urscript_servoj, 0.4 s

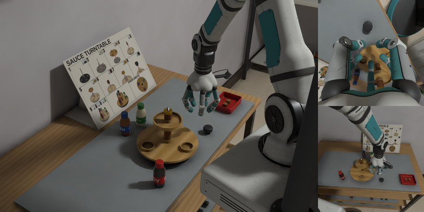R joints 23 28 117 1 36 -122, 490 -176 149, 0 1 -100, -16 99 1, 52, tips 0 -35 147, 31 -10 147, 20 26 147, -20 28 147, -31 -10 147. Torso joints 748. Base. Camera -256 758 931, 60 -58 -55, -70 -72 0
servoj([0.3935, 0.4877, 2.0375, 0.0131, 0.6219, -2.1376])
rq_move(171)
set_thumb([0.000, -0.035, 0.147])
set_index([0.031, -0.010, 0.147])
set_middle([0.020, 0.026, 0.147])
set_ring([-0.020, 0.028, 0.147])
set_little([-0.031, -0.010, 0.147])
set_torso([0.748])
set_base([0.000, 0.000, 0.0000])

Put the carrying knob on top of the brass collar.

servoj([0.4744, 0.6170, 1.9978, -0.0084, 0.5273, -2.4520])
rq_move(191)
set_thumb([0.000, -0.032, 0.146])
set_index([0.028, -0.009, 0.146])
set_middle([0.017, 0.024, 0.146])
set_ring([-0.018, 0.025, 0.146])
set_little([-0.029, -0.010, 0.146])
set_base([0.000, 0.000, -0.0001])
